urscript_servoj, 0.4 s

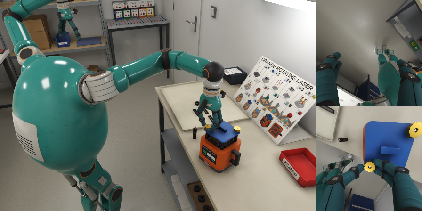R joints 96 30 97 108 84 99 164, 220 -595 183, -1 0 -100, -23 -97 0, 21, tips 0 -20 145, 12 18 146, -12 18 146. L joints 129 94 -79 114 -51 110 -36, 300 300 391, 0 0 -100, 0 -100 0, 126, tips 0 75 145, 12 -74 147, -12 -74 147. Torso joints 485. Base. Camera -486 -869 772, 67 49 -55, 57 -82 -3
servoj([1.6787, 0.5288, 1.6848, 1.8775, 1.4712, 1.7306, 2.8671]) # right
rq_move(212) # right
set_thumb([0.000, -0.020, 0.145]) # right
set_index([0.012, 0.018, 0.146]) # right
set_middle([-0.012, 0.018, 0.146]) # right
servoj([2.2453, 1.6382, -1.3823, 1.9826, -0.8924, 1.9277, -0.6342]) # left
rq_move(0) # left
set_thumb([0.000, 0.075, 0.145]) # left
set_index([0.012, -0.074, 0.147]) # left
set_middle([-0.012, -0.074, 0.147]) # left
set_torso([0.485])
set_base([0.000, 0.000, 0.0000])

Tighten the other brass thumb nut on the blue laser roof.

servoj([1.6793, 0.5294, 1.6854, 1.8769, 1.4709, 1.7308, 2.8646]) # right
rq_move(198) # right
set_thumb([0.000, -0.023, 0.146]) # right
set_index([0.012, 0.022, 0.146]) # right
set_middle([-0.012, 0.022, 0.147]) # right
set_base([0.000, 0.000, 0.0005])
